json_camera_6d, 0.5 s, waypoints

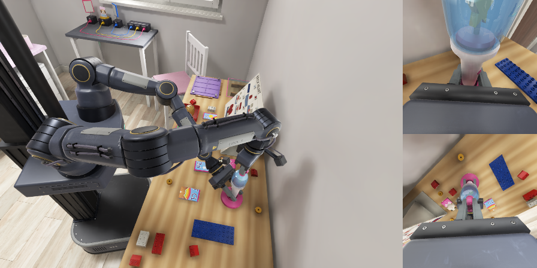R 151 127 688, -9 69 72, -65 51 -56, 11. L 147 254 805, 61 79 -10, -70 47 -54, 33. Base. Camera 794, 8 -69 -72
{"right": {"position": [0.151, 0.127, 0.688], "rotation": [0.755, 0.516, -0.404, -0.650, 0.508, -0.565], "gripper": 0.011}, "left": {"position": [0.147, 0.254, 0.805], "rotation": [0.372, -0.401, -0.837, -0.699, 0.472, -0.537], "gripper": 0.033}, "base": [0.000, 0.000, 0.000]}

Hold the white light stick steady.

{"right": {"position": [0.152, 0.128, 0.688], "rotation": [-0.196, 0.696, -0.691, -0.977, -0.202, 0.074], "gripper": 0.000}, "left": {"position": [0.147, 0.254, 0.806], "rotation": [0.373, -0.403, -0.836, -0.699, 0.471, -0.538], "gripper": 0.000}, "base": [0.000, 0.000, 0.000]}
